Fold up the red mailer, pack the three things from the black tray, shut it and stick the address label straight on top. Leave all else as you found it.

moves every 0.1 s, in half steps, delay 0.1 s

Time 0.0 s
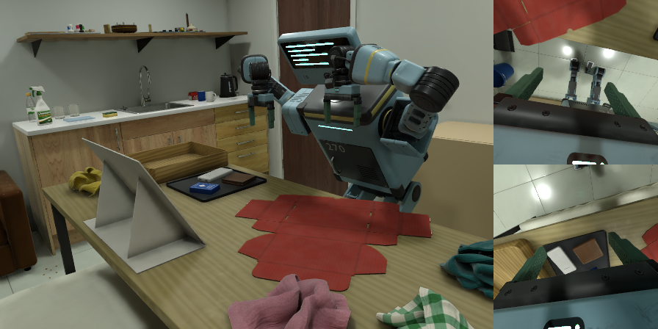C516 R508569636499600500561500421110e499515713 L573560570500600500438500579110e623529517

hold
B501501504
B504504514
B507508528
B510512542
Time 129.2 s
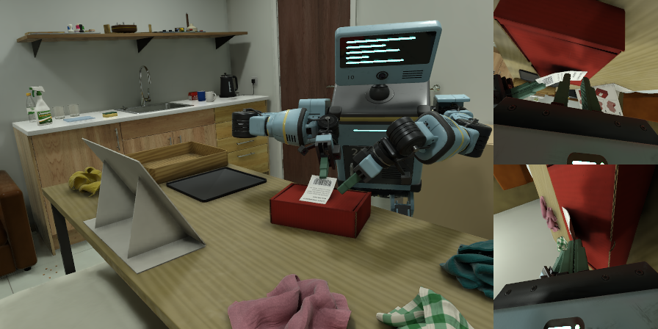C516 R550591522478552417525585546000e492559600 L557591498438571534452500412020e653565524

R501522503e500494500 L458508526
R499512502e500498500 L437508536
R498504499e503498499 L432514540
L449524531
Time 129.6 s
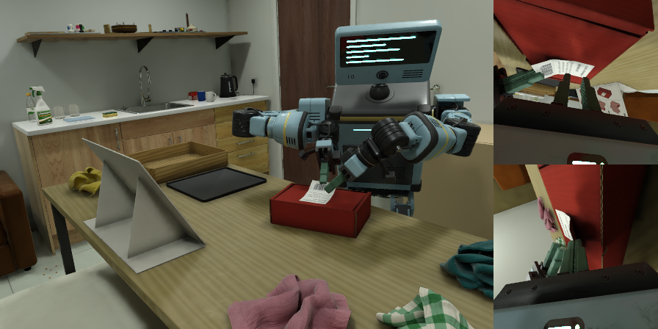C516 R550594522478552417525585546000e492559600 L548593504438571534452500412020e647565526

L473532516
L492534504
R500500500500500500512 L498526499
R500500500 L500514500
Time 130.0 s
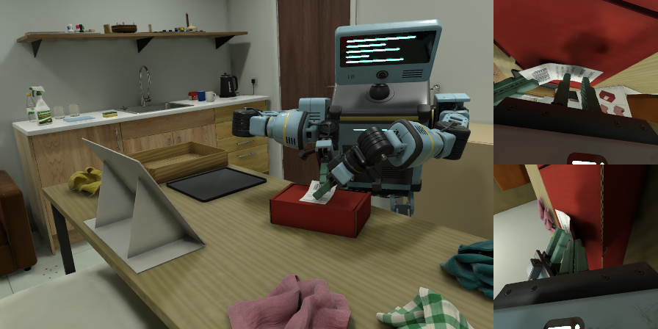C516 R550594522478552417525585547002e492559600 L542599507438571534452500412020e641568529

hold
hold
R503500503
R505500510500494500500
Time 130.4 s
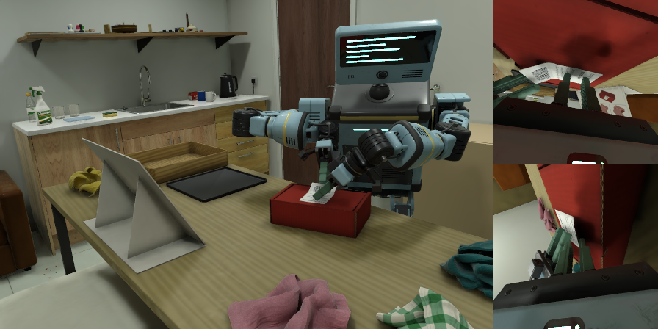C516 R550594522478552417525585546012e492559600 L542599507438570534452500412020e642569529

R506500521500488500500
R502496537501478498500
R494490549501468498500 L500504500
R474482546501464498500 L503484505
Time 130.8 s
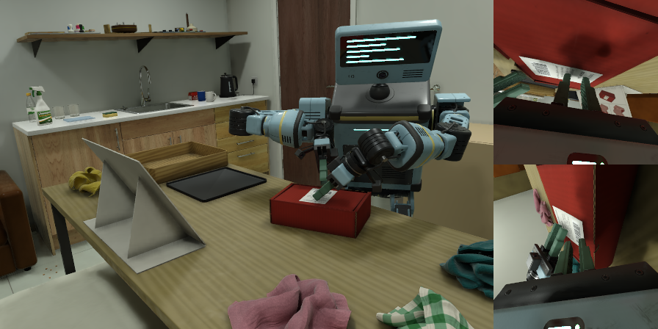C516 R551593528489552415520585549012e489558605 L542599507437570534452500412020e642569529

R456474536500468500500 L506464513
R451470526500480500500e470502606 L518464534
R454472518e483506576 L531484553
R452472511 L534504556
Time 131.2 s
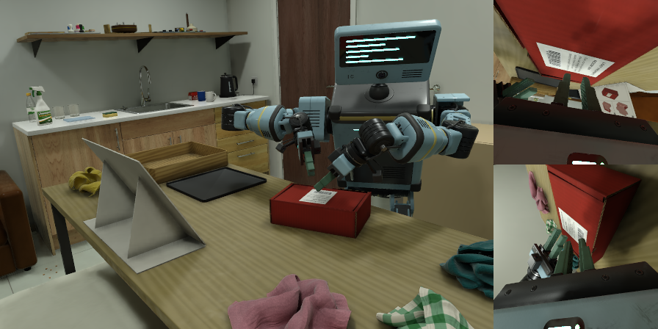C516 R542588535504552414510585552012e480558630 L545593512438571534452500412020e646567527

R447468507501500498500 L524522542
R442468508501500498540 L513534523
R445470507500500500540 L504530508e511512498
R456474504500500500540 L501522503
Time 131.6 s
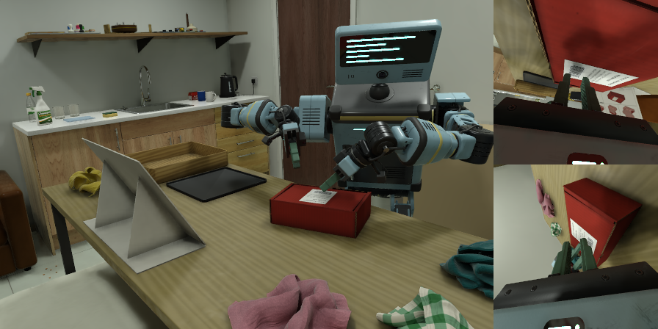C516 R530581538505552415510585552025e479558643 L549598519438571534452500412020e656570523

R472482503500500500528 L500510500
R483490501 L500502500
R492498499 L500488500
L507468498
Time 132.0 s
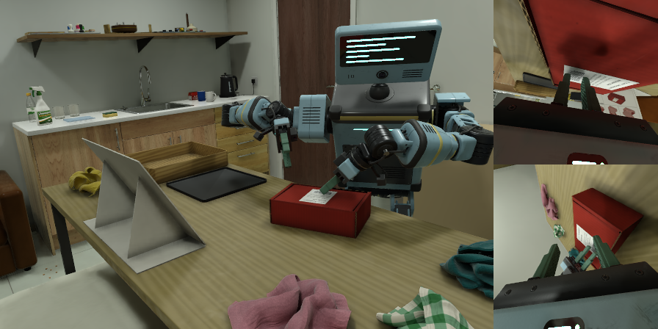C516 R525577538505552415510585552060e479559648 L549599519438571534452500412020e657571523

L521440494
L540430488500500500540
L563438483
L575452479e567474489
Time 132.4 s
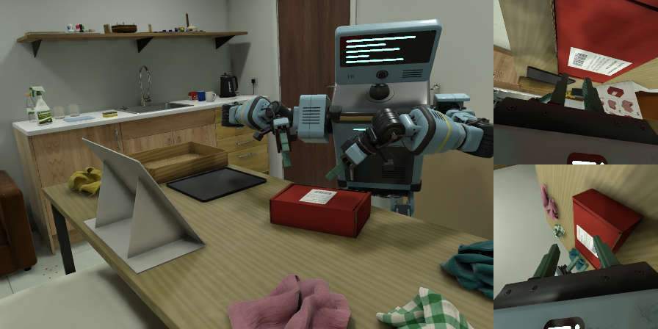C516 R525577538505552415510585552060e479559649 L555587518438571534452500412033e660566522

L573458478e564478492
L560466484
L541478491
L523488495
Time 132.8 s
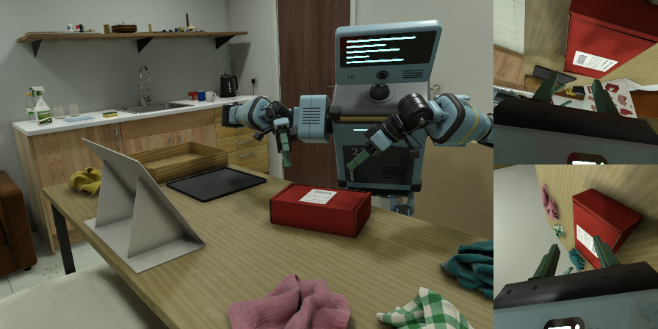C516 R525577538505552415510585552060e479559649 L570579514438571534452500412060e673562520

hold
hold
L500500500
hold
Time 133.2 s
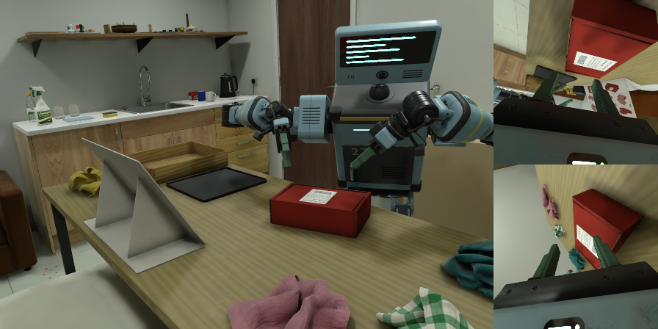C516 R525577538505552415510585552060e479559649 L571578513438571534452500412060e675561520

hold
hold
hold
hold
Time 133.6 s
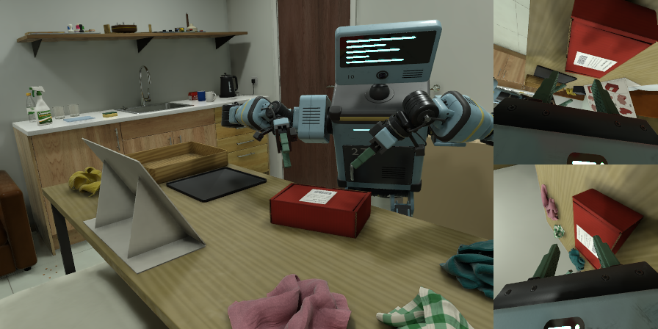C516 R525577538505552415510585552060e479559648 L572578513438571534452500412060e675561520

hold
hold
hold
hold
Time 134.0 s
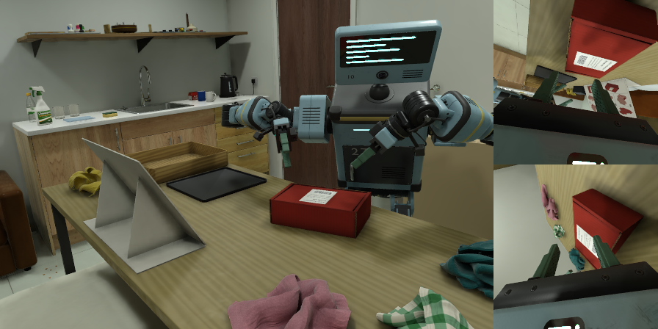C516 R525577538505552415510585552060e479559648 L572578513438571534452500412060e675561520

done
